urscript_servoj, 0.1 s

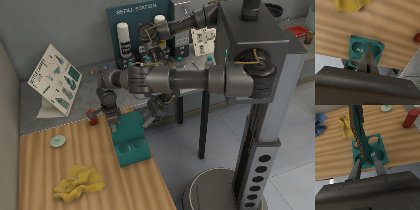R joints 78 1 -121 109 -57 -65 -8, 477 10 170, 65 24 -72, 34 -94 -1, 35. L joints 88 -5 -125 51 -60 19 -8, 619 61 184, 0 0 -100, 34 -94 0, 6. Torso joints 929. Base. Camera 359 988 1144, 4 -75 -66, -100 0 -5
servoj([1.3605, 0.0093, -2.1184, 1.8941, -0.9918, -1.1365, -0.1441]) # right
rq_move(173) # right
servoj([1.5376, -0.0958, -2.1819, 0.8963, -1.0530, 0.3364, -0.1347]) # left
rq_move(242) # left
set_torso([0.929])
set_base([0.000, 0.000, 0.0000])

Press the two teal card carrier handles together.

servoj([1.3426, 0.0880, -2.2001, 1.9101, -0.7464, -1.0886, -0.3213]) # right
rq_move(196) # right
servoj([1.5352, -0.1010, -2.1864, 0.8872, -1.0534, 0.3399, -0.1375]) # left
rq_move(255) # left
set_base([0.000, 0.000, -0.0001])
